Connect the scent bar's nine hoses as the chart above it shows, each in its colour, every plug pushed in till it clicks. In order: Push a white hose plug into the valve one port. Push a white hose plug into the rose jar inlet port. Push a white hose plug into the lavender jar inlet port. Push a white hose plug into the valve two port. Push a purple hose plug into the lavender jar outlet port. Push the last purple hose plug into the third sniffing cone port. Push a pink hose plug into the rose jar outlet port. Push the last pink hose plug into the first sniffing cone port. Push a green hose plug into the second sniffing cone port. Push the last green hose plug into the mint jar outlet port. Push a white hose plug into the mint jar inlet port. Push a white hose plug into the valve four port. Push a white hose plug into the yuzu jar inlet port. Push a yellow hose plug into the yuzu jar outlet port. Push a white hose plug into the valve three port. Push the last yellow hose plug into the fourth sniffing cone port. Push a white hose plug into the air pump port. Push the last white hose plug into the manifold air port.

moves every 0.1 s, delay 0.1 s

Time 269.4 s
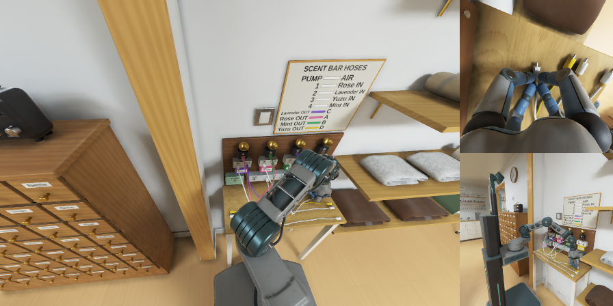C541 R631697381517598508467513406012t500483657i518500657m500514658r485500658e573593339

Rm500494499r506500499
Rm500493499r507500499
Rm500496498r503500498
Rt500509496i486500494m500483491r517500491
Rt500518490i474500484m500470479r530500480
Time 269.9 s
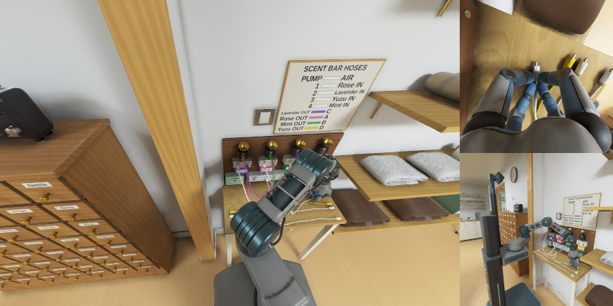C541 R631697381516598507467513406010t500483657i518500657m500513659r487500659e573593339

Rt500518489i473500482m500468477r532500477
Rt500518489i473500482m500468477r532500477
Rt500519489i472500481m500467476r533500476
R500502499t500519488i471500480m500466475r534500475
R499500499500500499500t500520487i470500479m500466474r534500474
R498497498501500498500t500521487i469500478m500465473r535500473
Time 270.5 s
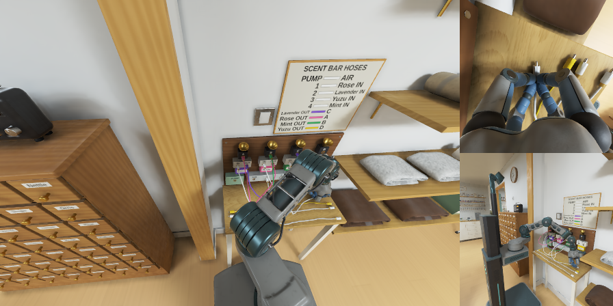C541 R631697381517598508467513406006t500485656i515500656m500511658r489500658e573593339

R497492498502499496500
R497487497503497494500
R497486497504496493500
R497486497504496493500
R497489497503497494500
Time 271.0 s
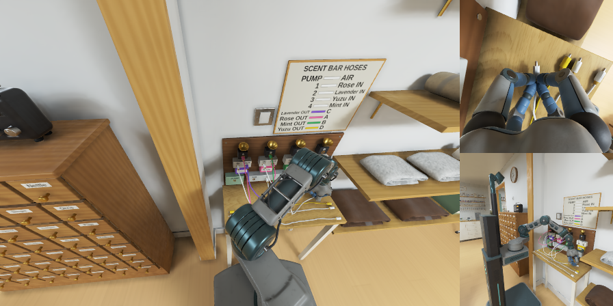C541 R630693379524596513472520406006t500485656i515500656m500511658r489500658e567589335

R498493498502498496500
R499497499501499497500
R500499499
hold
hold
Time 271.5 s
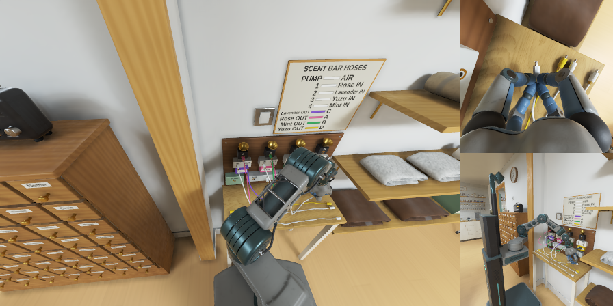C541 R629690379531594517477525406006t500485656i515500656m500511658r489500658e563586332

hold
R499498500500498500500t500526482i462500469m500458464r542500464
R499496499500496499500t500527481i460500468m500457462r543500462
R498492497501493498500i460500467
R498489495502489498500r543500462
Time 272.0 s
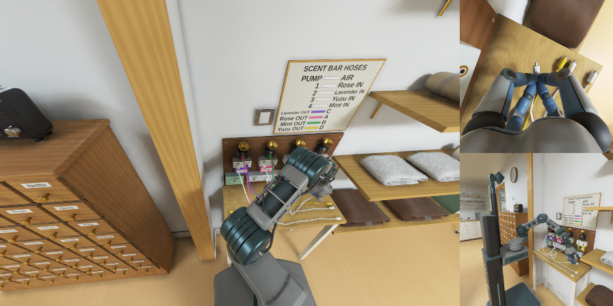C541 R629688378531593518481525405005t500486656i515500656m500510657r489500658e563585331

R497485493503486497500
R498483493503484496500
R497484494502482496500
R498487495500482497500
R497491497498483496500
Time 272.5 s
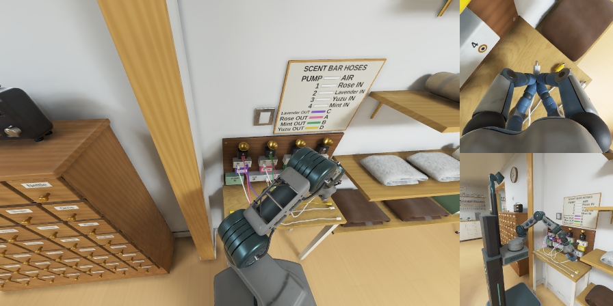C541 R628681375530590531510529405004t500486656i515500656m500509657r491500657e561579323

R496495499497484495500e495500493
R496498501496484494500
R497499501495485493500
R497500502495485493500
R496501502496484492500
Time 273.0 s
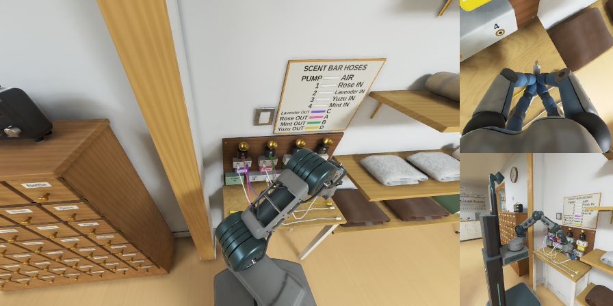C541 R626678375530589533540520410004t500486656i515500656m500509657r491500657e558578320

R497500502497484492500
R497501502497485492500
R497501504497485491500
R496501505498485492500
R497500508498487493500
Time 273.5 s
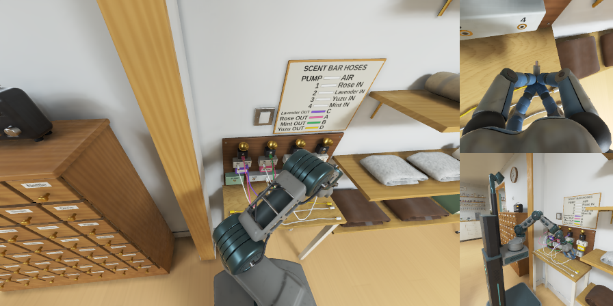C541 R624679377534586538566507425004t500486656i515500656m500509657r492500657e557578320

R497500512499490494500
R497500515500494496500
R498500515500497498500
R500500511
R499500507
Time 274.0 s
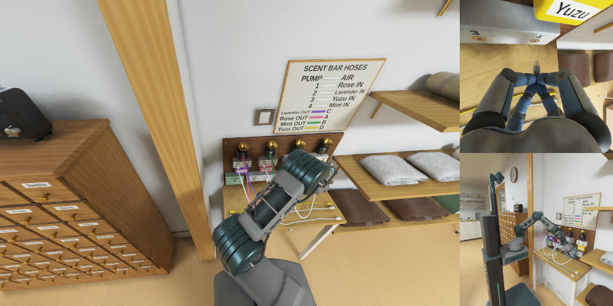C541 R623679384535584541576500435004t500486656i515500656m500509657r492500657e556579322

R499500503
R500499501
hold
hold
R500500500
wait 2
R500499502499499500500
R500498504496499500500
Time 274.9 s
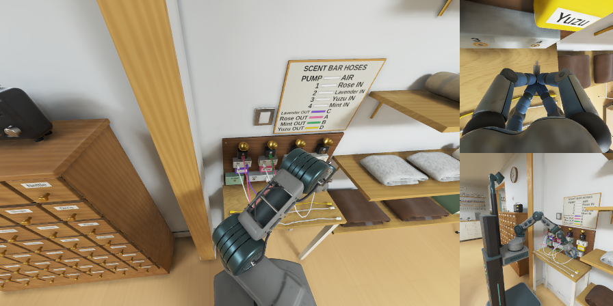C541 R623679385535584541576500435004t500486656i515500656m500509657r492500657e556579323

R500496508493498500500
R499495511491498501500
R500495512491498501500
R500496511492498500500
R499498509
